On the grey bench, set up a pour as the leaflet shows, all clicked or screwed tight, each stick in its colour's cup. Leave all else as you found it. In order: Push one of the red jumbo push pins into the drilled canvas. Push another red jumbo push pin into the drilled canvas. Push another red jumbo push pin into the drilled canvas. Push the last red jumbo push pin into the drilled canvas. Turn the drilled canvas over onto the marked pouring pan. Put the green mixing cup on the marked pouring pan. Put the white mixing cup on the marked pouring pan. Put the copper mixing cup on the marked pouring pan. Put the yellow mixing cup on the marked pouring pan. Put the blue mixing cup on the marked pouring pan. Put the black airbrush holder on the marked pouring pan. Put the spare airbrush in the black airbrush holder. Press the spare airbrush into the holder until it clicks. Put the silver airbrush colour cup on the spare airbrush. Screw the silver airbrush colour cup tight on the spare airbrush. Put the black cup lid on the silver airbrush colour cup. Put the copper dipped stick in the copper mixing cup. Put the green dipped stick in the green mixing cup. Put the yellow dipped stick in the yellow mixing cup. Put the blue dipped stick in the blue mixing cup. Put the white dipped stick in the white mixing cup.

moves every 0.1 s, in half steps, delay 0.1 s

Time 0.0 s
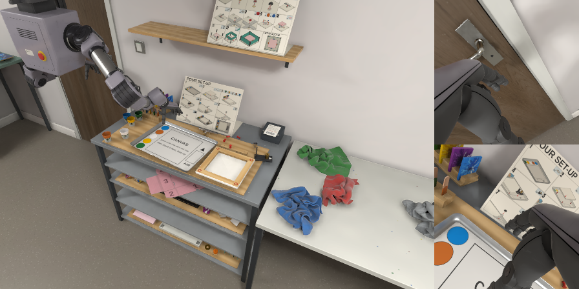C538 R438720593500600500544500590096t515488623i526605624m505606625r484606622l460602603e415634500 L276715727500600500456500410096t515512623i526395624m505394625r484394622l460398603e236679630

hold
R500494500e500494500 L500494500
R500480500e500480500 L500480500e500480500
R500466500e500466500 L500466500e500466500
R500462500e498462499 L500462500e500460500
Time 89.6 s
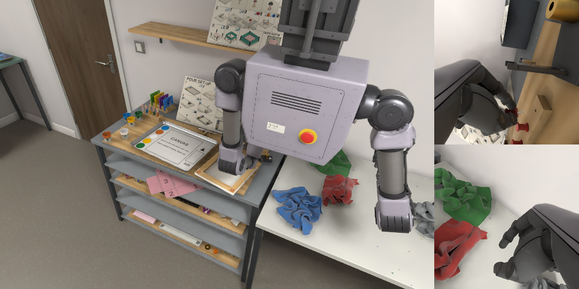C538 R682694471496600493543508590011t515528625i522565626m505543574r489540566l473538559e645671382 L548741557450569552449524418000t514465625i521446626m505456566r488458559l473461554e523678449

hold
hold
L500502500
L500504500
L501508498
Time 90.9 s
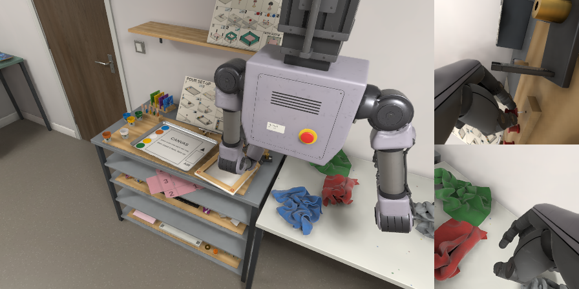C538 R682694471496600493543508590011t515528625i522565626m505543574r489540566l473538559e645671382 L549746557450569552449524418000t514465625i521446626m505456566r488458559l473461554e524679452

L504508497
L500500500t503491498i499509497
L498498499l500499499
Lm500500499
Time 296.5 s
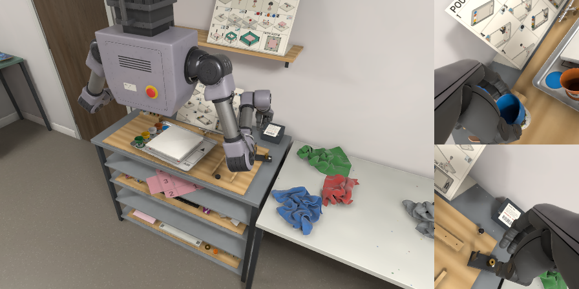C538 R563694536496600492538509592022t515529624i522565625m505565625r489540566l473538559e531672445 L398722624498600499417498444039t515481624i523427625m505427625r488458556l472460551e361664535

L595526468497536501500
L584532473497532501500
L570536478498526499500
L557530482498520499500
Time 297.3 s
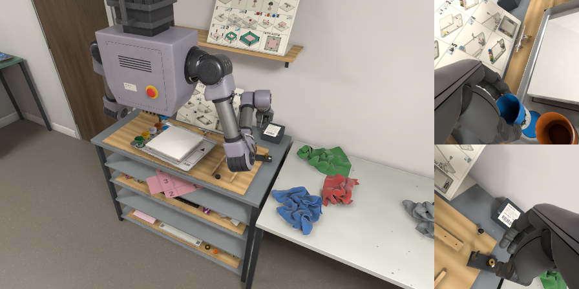C538 R563694536496600492538509592022t515529624i522565625m505565625r489540566l473538559e531672445 L425731615498600498403497476039t515481624i523427625m505427625r488458556l472460551e386673536

L500522500
L501542498502500501500
L501548498
L503540499
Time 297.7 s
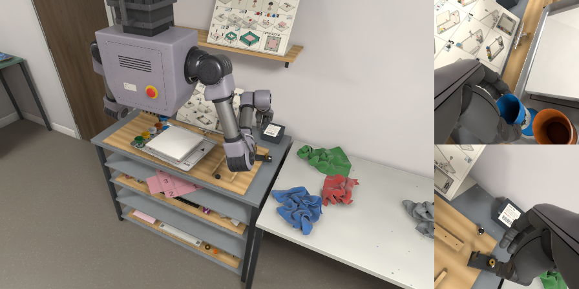C538 R563694536496600492538509592022t515529624i522565625m505565625r489540566l473538559e531672445 L425736615497600498403497476039t515481624i523427625m505427625r488458556l472460551e387673536

L499532502
L500524500
hold
L500504500
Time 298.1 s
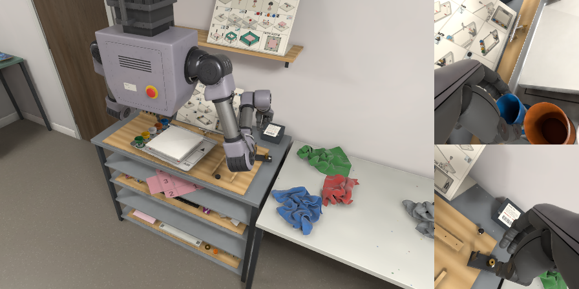C538 R563694536496600492538509592022t515529624i522565625m505565625r489540566l473538559e531672445 L425742615497600498403497476039t515481624i523427625m505427625r488458556l472460551e389673537

hold
hold
R504512500500510500500t500498500i500502500m500502500 Lt501491499i500504500m500505499r500499499
R511524501501522498500t500494500i501506500m500506500 Lt500497500i500501500m500502500r500499500
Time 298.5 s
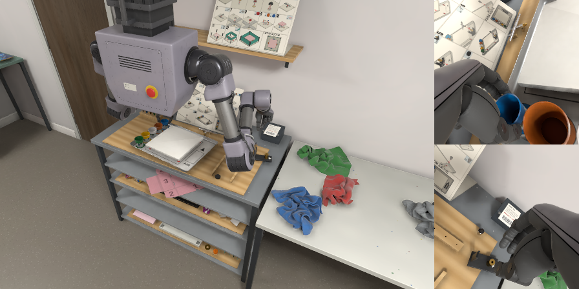C538 R563694536496600492538509592022t515529624i522565625m505565625r489540566l473538559e530672445 L425742615497600498403497476039t515481624i523427625m505427625r488458556l472460551e389673537

R513536500501530498500t500493500i501507500m500507500 Lt500501500i500499500m500499500r500501500
R515538501502536496500 Lr500501501
R518542500502538496500 Lt500501500i500499500m500499500
R517542502502538496500 Li500499500m500499500
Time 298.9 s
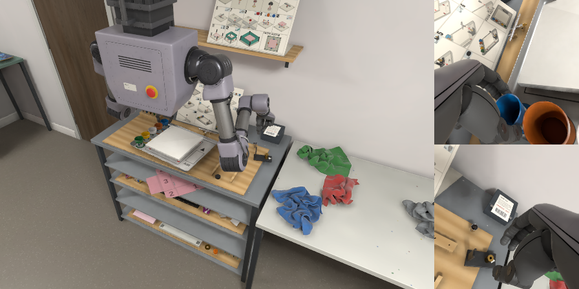C538 R565700536496600493555508583034t515522624i523572625m505572625r489540566l473538559e523674448 L425742615497600498403497476042t514483624i523426625m505426626r488458556l472460551e389673537

R520542501502538496500 Lt500503500i500497500m500497500
R517540502502540496500 L500498500t500507500i501493500m500492500r500501502l500501502
R517540502502540496500 L500482500i501493500r500501505l500501504
R517542502502540496500 L500464500t501504500r500502506l501502505
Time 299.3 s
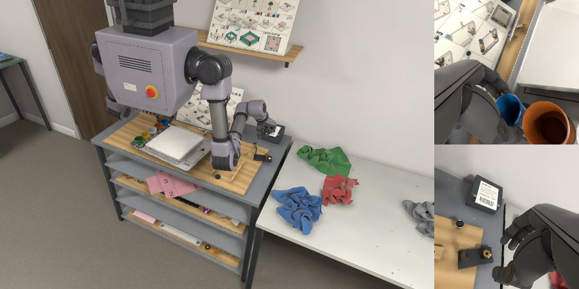C538 R569709536496600496576506565036t515522624i523572625m505572625r489540566l473538559e516677452 L425742615497600498403497476048t514486624i523423625m505422626r488458557l472460552e389673537

R517542502503538495500 L498446499499496502500r500501506l500501505
R517542502502538496500 L495434493499490502500i500499500r500500504l500501504
R517542502502538496500 L489434487499480502500r500500503
R518540500500538496500 L483442480499470502500
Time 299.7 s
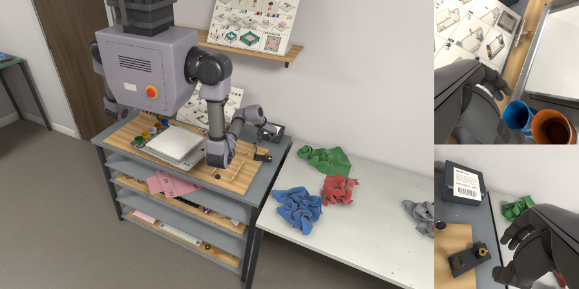C538 R572718537497600498591503542036t515522624i523572625m505572625r489540566l473538559e511678457 L425732615496600498404496473057t515490624i524418625m505417626r489460564l473462558e386674534

R516538499500536496500 L480446478499464502500l500500501
R513536500502532496500 L478448477499462502500
R512530502502528496500 L480450478497462501500t500499500
R511526501501524498500 L480448478497462501500
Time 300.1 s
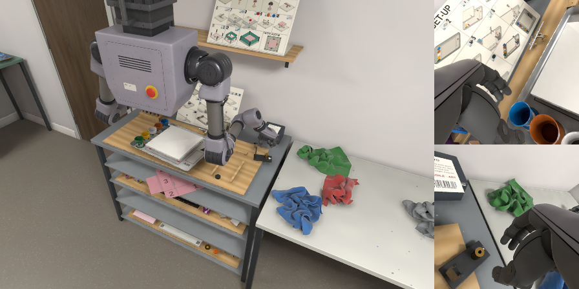C538 R576725537499600499598501518036t515522624i523572625m505572625r489540566l473538559e510678463 L421721611496600497413495452057t515490624i524418625m505417626r489460566l473463559e378674525

R506514501500514500500 L480448478499462502500
L480448478499462502500
L479450476499462502500
L478450477499462502500
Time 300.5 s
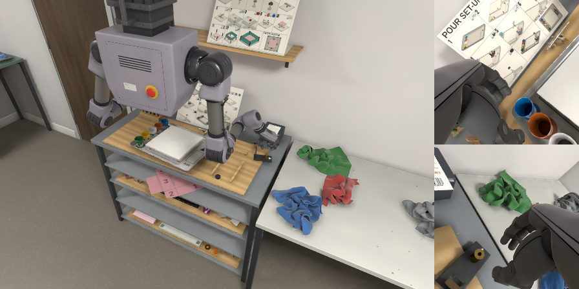C538 R577729537500600500600500507036t515522624i523572625m505572625r489540566l473538559e510678466 L417710606496600495429494430057t515489624i524418625m505417626r489460566l473462560e372673518

L480452478498464504500
L481452481496464503500
L482454482497468501500
R500502500 L484460483499472502500
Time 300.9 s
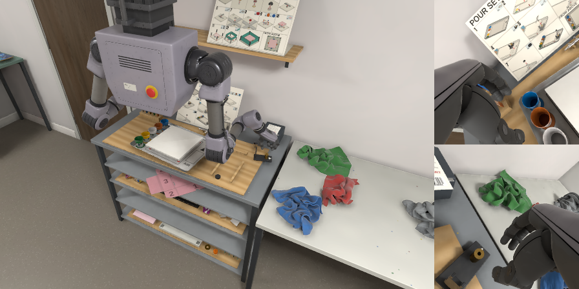C538 R577729537500600500600500507036t515522624i523572625m505572625r489540566l473538559e510678466 L412700601496600493450492414057t515489624i524418625m505417626r489460566l473462560e369672514

L490478488499484502500
L497492496
hold
hold
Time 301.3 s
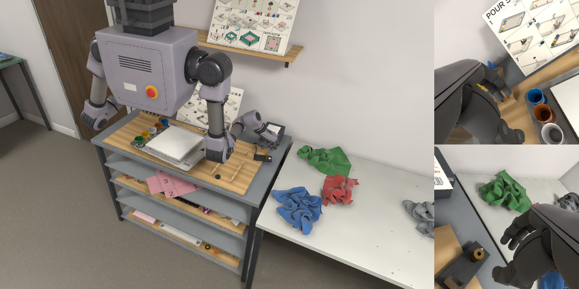C538 R577729537500600500600500507036t515522624i523572625m505572625r489540566l473538559e510678466 L410694599497600492462491408057t515489624i524418625m505417626r489460566l473462560e368672512

R507520513
R511542526501502498500
R515554532
R511556526
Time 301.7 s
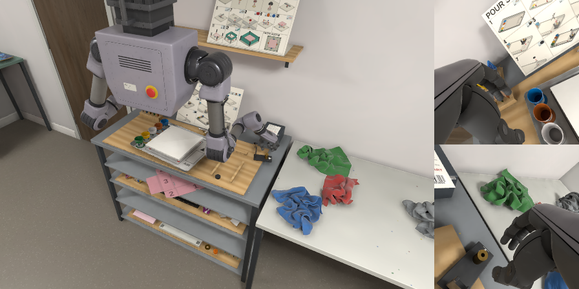C538 R578733540500600500600500506036t515522624i523572625m505572625r489540566l473538559e511678469 L410694599496600492462491408057t515489624i524418625m505417626r489460566l473462560e369672512

R508552515
R503548506
R502536501
R500528500
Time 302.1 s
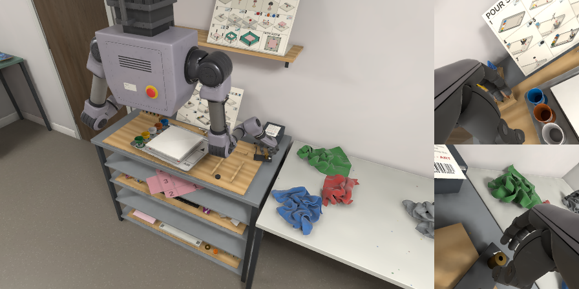C538 R580745543500600500600500506036t515522624i523572625m505572625r489540566l473538559e513678475 L410694599496600492462491408057t515489624i524418625m505417626r489460566l473462560e369672512

R502514501
hold
hold
hold
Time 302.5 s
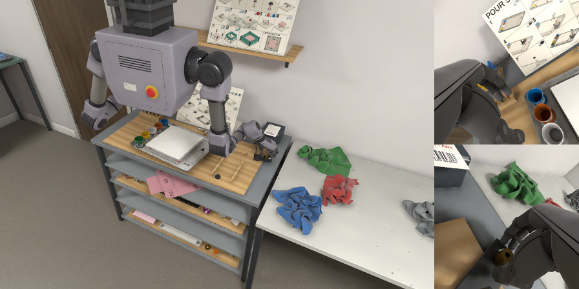C538 R580747544500600500600500506036t515522624i523572625m505572625r489540566l473538559e513678475 L410694599496600492462491408057t515489624i524418625m505417626r489460566l473462560e369672512

Rt500502500i500499500m500498500
Rt500505500i500496500m500495500
Rm500495500
Rt500504500i500496500m500495500
Rt500504500i500496500m500495500
Rt500504500i500496500m500495500
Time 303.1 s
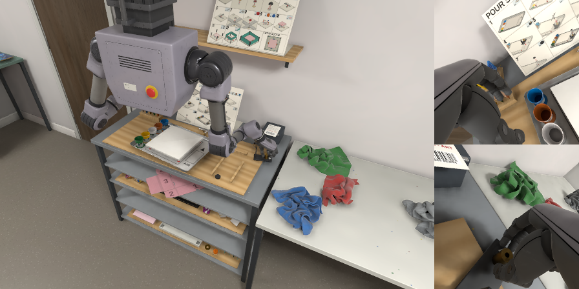C538 R580747544500600500600500506027t515526624i522568625m505567625r489540566l473538559e513678475 L410694599496600492462491408057t515489624i524418625m505417626r489460566l473462560e369672512

Rt500504500i500496500m500495500
Rt500498500i500496500m500495500
R500500500t500498500i500496500m500495500
Ri500496500m500495500
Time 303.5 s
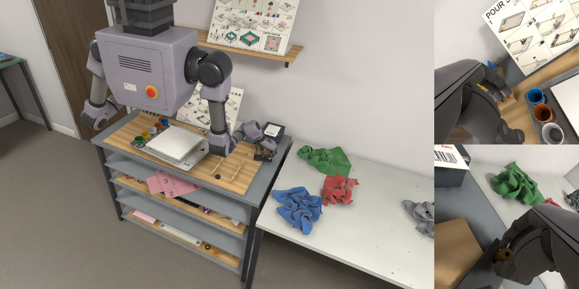C538 R580747544500600500600500506019t515529624i522564625m505561625r489540566l473538559e513678475 L410694599496600492462491408057t515489624i524418625m505417626r489460566l473462560e369672512

Ri500496500m500495500
Ri500496500m500499500
Rt500502500i500499500m500498499
Rt501510498i500497499m500495498r500500499
Rt502522493i499491496m500489494r500500497l500500498
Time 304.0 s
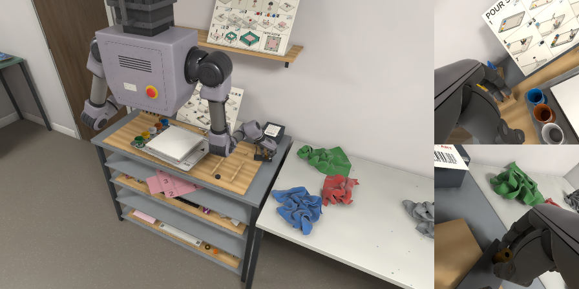C538 R580747544501600500600499506015t515529624i522560625m505557626r489540566l473538559e513678475 L410694599496600492462491408057t515489624i524418625m505417626r489460566l473462560e369672512

Rt503530488i499486494m500485492
Ri499486494m500485492r500500497l500500497
Rt504529488i499485494m500484492r500500497
Rl500500498
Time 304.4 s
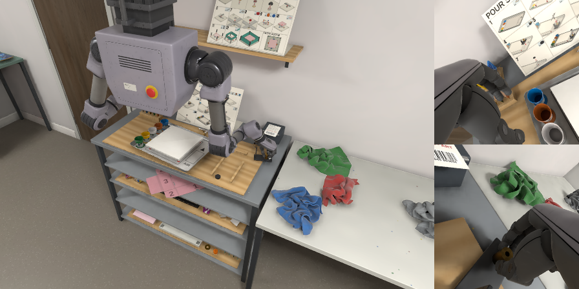C538 R580748543501600500600499506011t514531624i522559625m505556625r489540562l473538556e513678475 L410694599496600492462491408057t515489624i524418625m505417626r489460566l473462560e369672512

Rt504530488i499484494r500500497l500500498
Rt505530487m500484491r500501497l500500498
R499498502t505531486i499483493l500501498
R499488502t505532486m500483490r500501498l500501498
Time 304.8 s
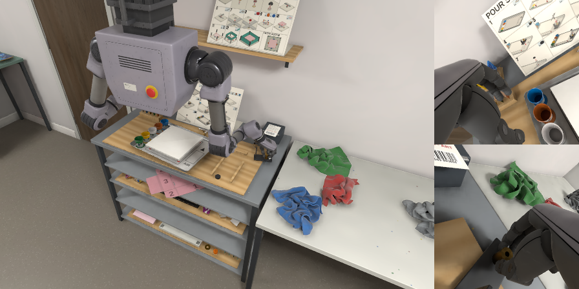C538 R580747543501600500600499506011t514531624i521559625m505556625r488541558l473538554e513678475 L410694599496600492462491408057t515489624i524418625m505417626r489460566l473462560e369672512

R499476502r500501498l500501498
R502460501
R502450501
R502448501m500483491r500501499l500501499
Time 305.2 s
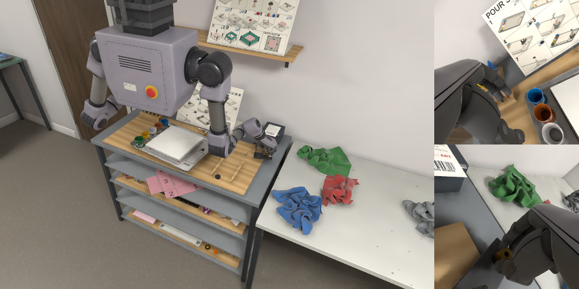C538 R580742544501600500600499506011t515531624i521559625m505555625r488542557l473539552e513678474 L410694599496600492462491408057t515489624i524418625m505417626r489460566l473462560e369672512

R500456500
R501472498
hold
R502498501
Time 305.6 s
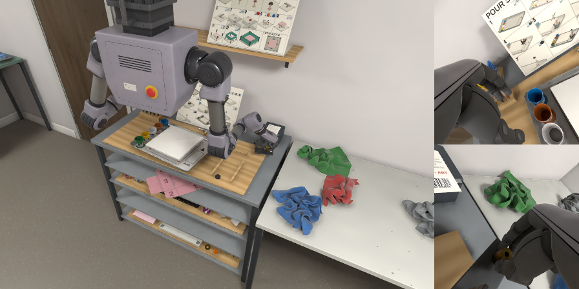C538 R580735543501600500600499506011t515531624i521559625m505555625r488543556l472540551e512678472 L410694599496600492462491408057t515489624i524418625m505417626r489460566l473462560e369672513

hold
hold
R500498500 B497505500
B492516500
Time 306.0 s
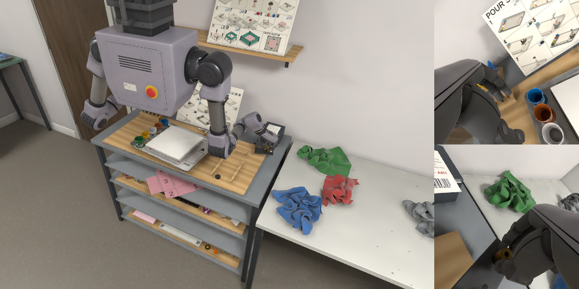C538 R580735544501600500600499506011t515531624i521559625m505555625r488543556l472540551e512678473 L410694599496600492462491408057t515489624i524418625m505417626r489460566l473462560e369672512

B486528500
B481539500
B477548500
B473555500
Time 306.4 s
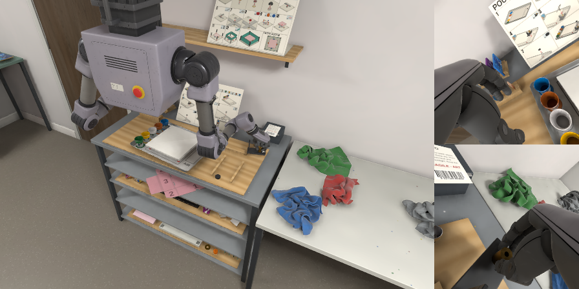C538 R567735543501600500600499506011t515531624i521559625m505555625r488543556l472540551e501678472 L397694598496600492462491408057t515489624i524418625m505417626r489460566l473462560e358672512

B471560500
B471560500
B471561500
B473556500
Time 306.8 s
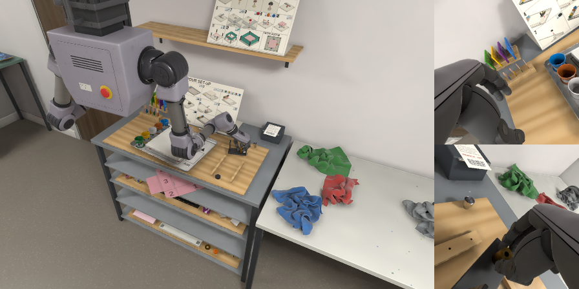C538 R536735541501600500600499506011t515531624i521559625m505555625r488543556l472540551e468678470 L366694596496600492462491408057t515489624i524418625m505417626r489460566l473462560e324672510

B475550500
B479542500
L503500499 B484533500
B490521500
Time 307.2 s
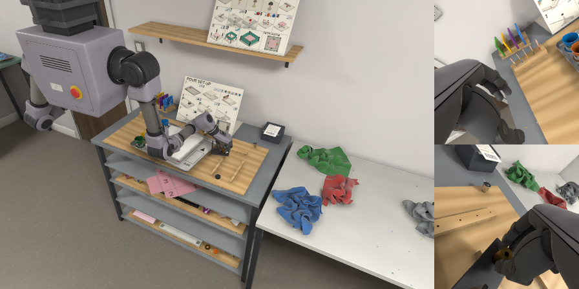C538 R517735540501600500600499506011t515531624i521559625m505555625r488543556l472540551e451678469 L347694595496600492462491408057t515489624i524418625m505417626r489460566l473462560e308672509

B495510500
hold
hold
hold
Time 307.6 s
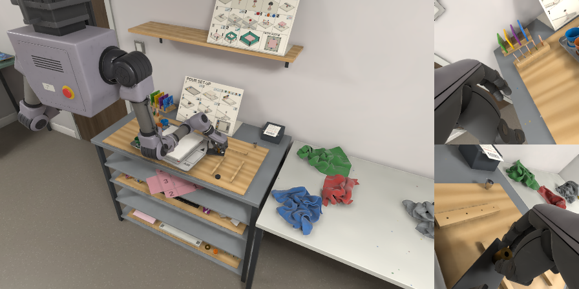C538 R513735539501600500600499506011t515531624i521559625m505555625r488543556l472540551e445678468 L343694595496600492462491408057t515489624i524418625m505417626r489460566l473462560e301672508

hold
hold
R491498500500488500500
R481498502500478500500
R469500504499468502500
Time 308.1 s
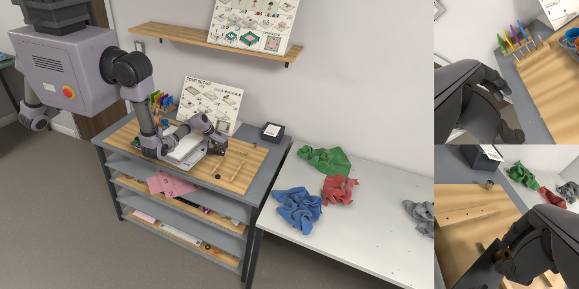C538 R512735540501600500599499511011t515531624i521559625m505555625r488543556l472540551e444678467 L343694595496600492462491408057t515489624i524418625m505417626r489460566l473462560e302672508

R464500508501464503500
R462500512502460501500
R462500512500460500500
R462500512500458500500
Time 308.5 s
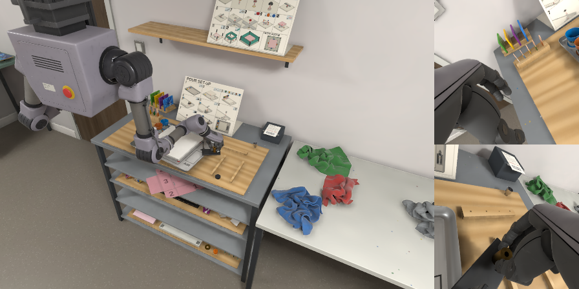C538 R506735541500600500595500533011t515531624i521559625m505555625r488543556l472540551e440679463 L343694595496600492462491408057t515489624i524418625m505417626r489460566l473462560e301672508

R463500510499460502500
R463500510501460503500
R462500512501460503500
R462500512502460501500
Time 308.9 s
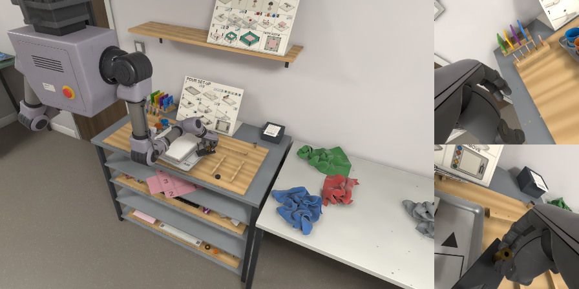C538 R497736543500600500579500561011t515531624i521559625m505555625r488543556l472540551e436678459 L343694595496600492462491408057t515489624i524418625m505417626r489460566l473462560e301672508

R462498512500460500500
R463498510499460502500
R463498510499460502500
R465500511499462502500
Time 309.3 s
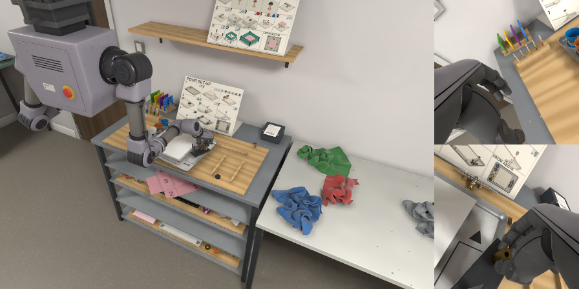C538 R489736546500600500558500581011t515531624i521559625m505555625r488543556l472540551e433678457 L343694595496600492462491408057t515489624i524418625m505417626r489460566l473462560e301672508

R468500510499466502500
R470500509501470503500
R476498508502476501500
R487498504500486500500
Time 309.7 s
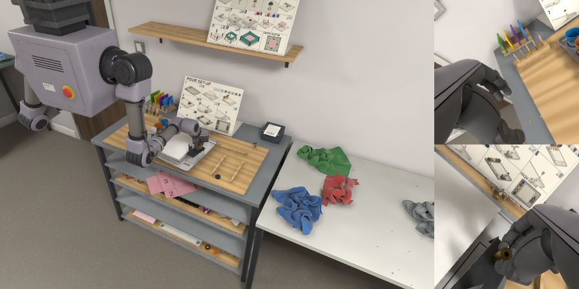C538 R483736547499600500540501592011t515531624i521559625m505555625r488543556l472540551e432678457 L343694595496600492462491408057t515489624i524418625m505417626r489460566l473462560e301672508

hold
R500498500
hold
R500500500
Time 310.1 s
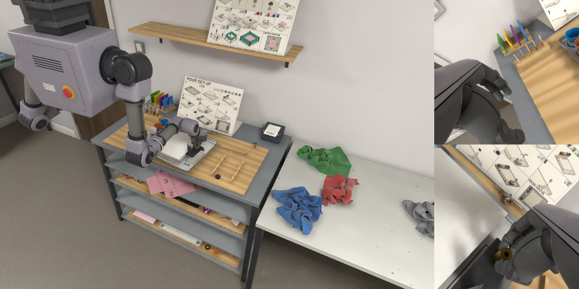C538 R481736548500600500534500594011t515531624i521559625m505555625r488543556l472540551e432678457 L343694595496600492462491408057t515489624i524418625m505417626r489460566l473462560e301672508

R504510502499508502500
R506522501498514499500
R506534501498514499500
R504538502498510499500
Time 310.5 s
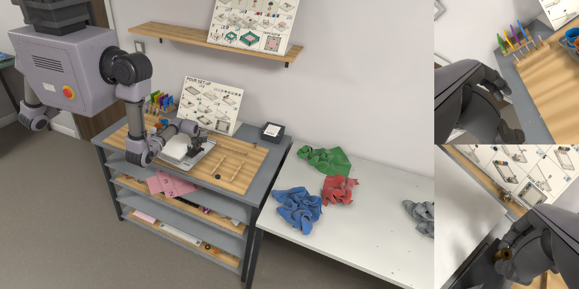C538 R482739548499600499539501592011t515531624i521559625m505555625r488543556l472540551e432678458 L343694595496600492462491408057t515489624i524418625m505417626r489460566l473462560e301672508

R504532502
R500524500
R501514498
R500504500
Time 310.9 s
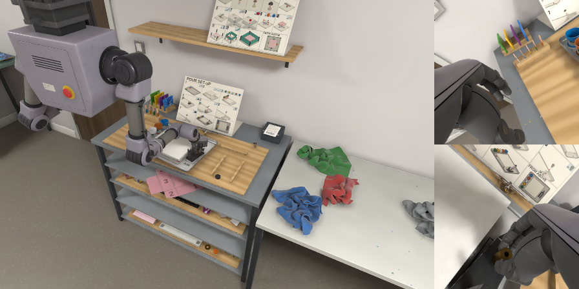C538 R482746548500600499543501590011t515531624i521559625m505555625r488543556l472540551e432678460 L343694595496600492462491408057t515489624i524418625m505417626r489460566l473462560e301672508

hold
hold
R500498500500504500500
R500496500500508500500
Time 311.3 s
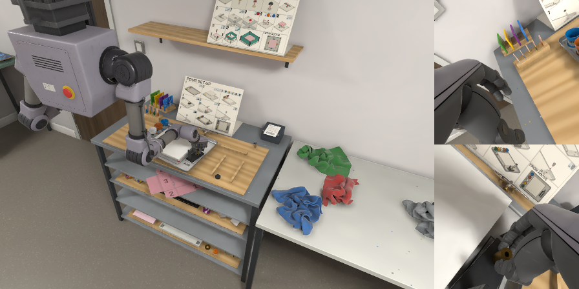C538 R482746548500600499542501591011t515531624i521559625m505555625r488543556l472540551e432678460 L343694595496600492462491408057t515489624i524418625m505417626r489460566l473462560e301672508

R498496499498512499500
R498496499498512499500
R498498499498512499500
R501498498498512499500
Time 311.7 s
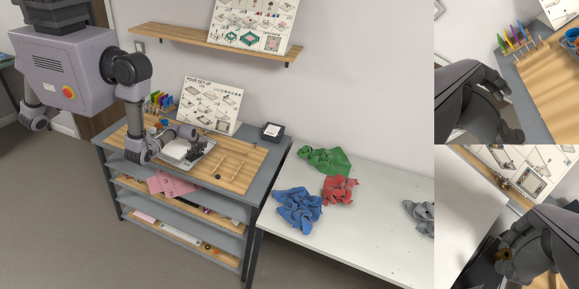C538 R482746548500600498549501587011t515531624i521559625m505555625r488543556l472540551e430678461 L343694595496600492462491408057t515489624i524418625m505417626r489460566l473462560e301672508

R501500498500510500500
R500500500500508500500
hold
hold
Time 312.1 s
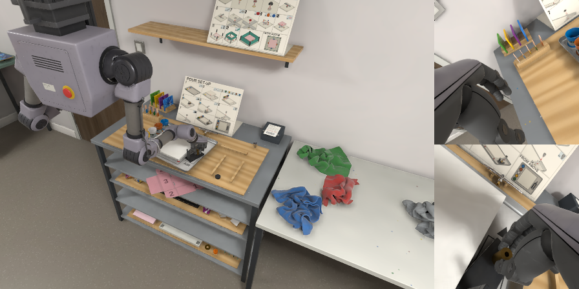C538 R482746548500600498555501584011t515531624i521559625m505555625r488543556l472540551e429678461 L343694595496600492462491408057t515489624i524418625m505417626r489460566l473462560e301672508

hold
R500498500500494500500
R499496502500490500500
R500496500500486500500
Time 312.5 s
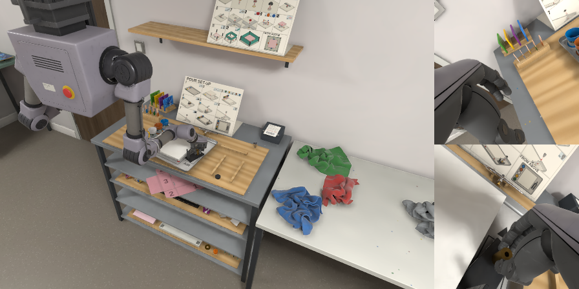C538 R482746548501600498553501585011t515531624i521559625m505555625r488543556l472540551e429678461 L343694595496600492462491408057t515489624i524418625m505417626r489460566l473462560e301672508

R500496500500482500500
R500496500500480500500
R500498500500482500500
R499500502500484500500
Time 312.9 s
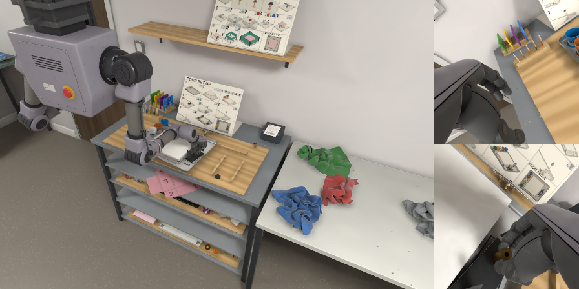C538 R482746548501600498543501590011t515531624i521559625m505555625r488543556l472540551e430678460 L343694595496600492462491408057t515489624i524418625m505417626r489460566l473462560e301672508

R500500500500484500500
R500500500500486500500
R500500500499490502500
R500500500
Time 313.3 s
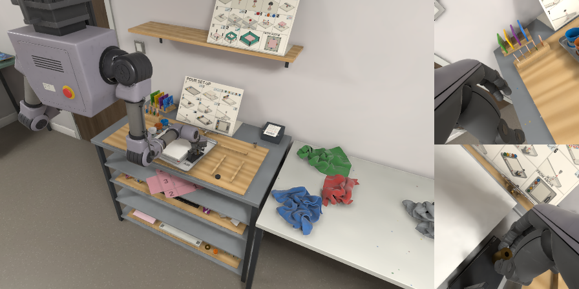C538 R481746548501600498532501595011t515531624i521559625m505555625r488543556l472540551e433678459 L343694595496600492462491408057t515489624i524418625m505417626r489460566l473462560e301672508

R500500500500498500500
R500500500
hold
R500502500t502525491i499487495m500487493
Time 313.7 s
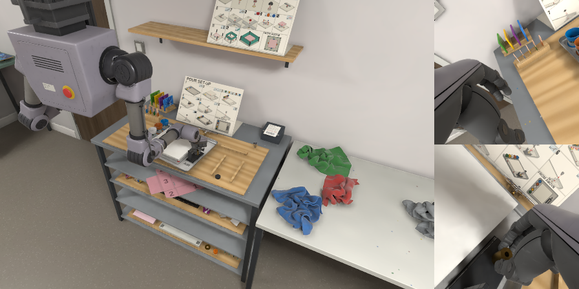C538 R481746548501600498532501595011t515531624i521559625m505555625r488543556l472540551e433678459 L343694595496600492462491408057t515489624i524418625m505417626r489460566l473462560e301672508

Rt500509498i500496499m500496498
Rt500499500i500501500m500501500
hold
Ri500501500m500501500
Rt500500499i500501500m500501500
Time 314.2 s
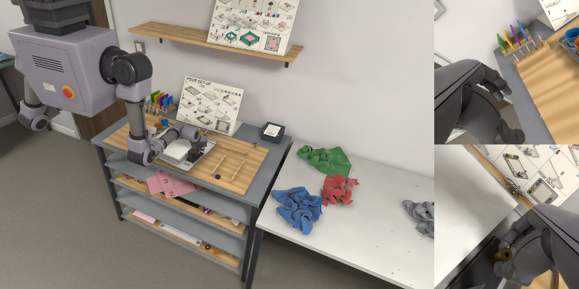C538 R481747548501600498532501595016t515528624i522561625m505557626r488543556l472540551e433678459 L343694595496600492462491408057t515489624i524418625m505417626r489460566l473462560e301672508

Rt500498500i500503500m500503500
Rt500494500i501507500m500509500r500499503l500499502
Rt500492500i501510500m500514499r500498506l500499504
Rt500494500r500497507l500499504
Rt500498500m500507500r500499506l500499505
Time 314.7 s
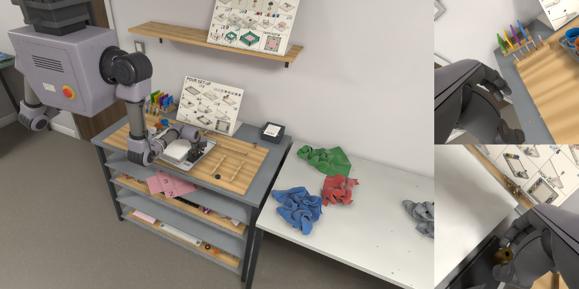C538 R481747548501600498532501595031t515522624i522569625m505567625r488541560l473539554e433678459 L343694595496600492462491408057t515489624i524418625m505417626r489460566l473462560e301672508

Rr500500504l500499504
Rr500500503l500499504
hold
hold
hold
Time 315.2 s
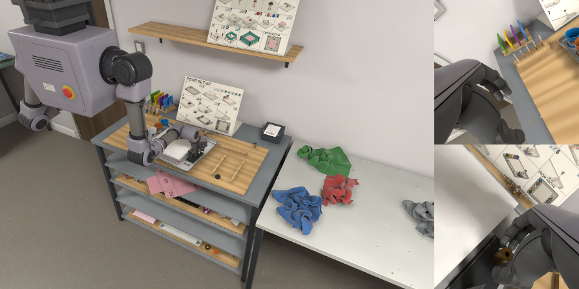C538 R481747548501600498532501595035t515522624i523571625m505572625r489540566l473538560e433678459 L343694595496600492462491408057t515489624i524418625m505417626r489460566l473462560e301672508

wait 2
R500498500
R500486500
R500472500
R500456500
R500446500
